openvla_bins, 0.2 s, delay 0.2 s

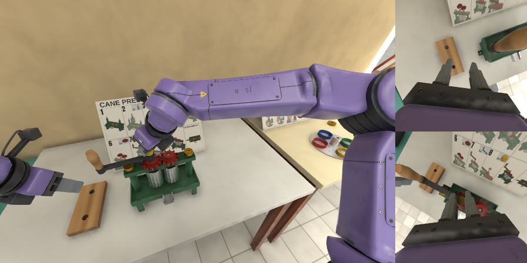R -144 47 442, -46 47 75, 56 -50 66, 21. L -340 141 404, 9 44 90, 98 11 -15, 42. Base. Camera 539, 0 -80 -60

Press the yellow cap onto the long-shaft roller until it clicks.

129 123 125 129 127 129 0 128 128 128 128 128 128 114 128 128 128
